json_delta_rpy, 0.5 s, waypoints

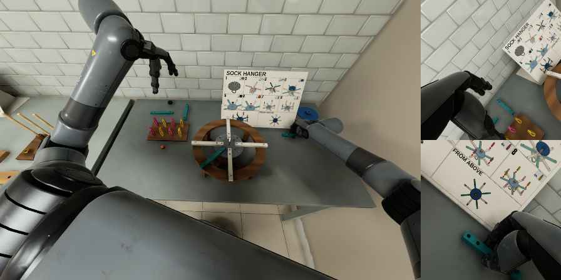R 738 -242 818, 4 1 -100, 94 33 4, 11, tips 17 33 124, 25 61 124, 6 60 125, -13 41 61. L 499 339 1158, 1 0 -100, -100 1 -1, 96, tips 17 13 122, 29 -106 123, 6 -107 125, -13 -40 67. Base. Camera 118 25 1445, 55 20 -81, 35 -94 0

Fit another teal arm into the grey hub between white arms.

{"right": {"position": {"x": -13.5, "y": 20.3, "z": 74.2}, "rotation": {"roll": 0.0, "pitch": -0.1, "yaw": 3.5}, "grip": 0.00, "thumb": {"thumb_x": 1.0, "thumb_y": 11.6, "thumb_z": -3.5}, "index": {"index_x": 0.0, "index_y": -4.1, "index_z": -0.9}, "middle": {"middle_x": 0.0, "middle_y": -5.0, "middle_z": -1.9}, "ring": {"ring_x": 0.0, "ring_y": 1.0, "ring_z": -3.4}}, "left": {"position": {"x": 0.1, "y": -0.2, "z": 0.1}, "thumb": {"thumb_x": 0.0, "thumb_y": -0.4, "thumb_z": 0.1}, "index": {"index_x": 0.0, "index_y": 0.1, "index_z": 0.0}, "middle": {"middle_x": 0.0, "middle_y": 0.1, "middle_z": 0.0}, "ring": {"ring_x": 0.1, "ring_y": -0.1, "ring_z": 0.4}}}
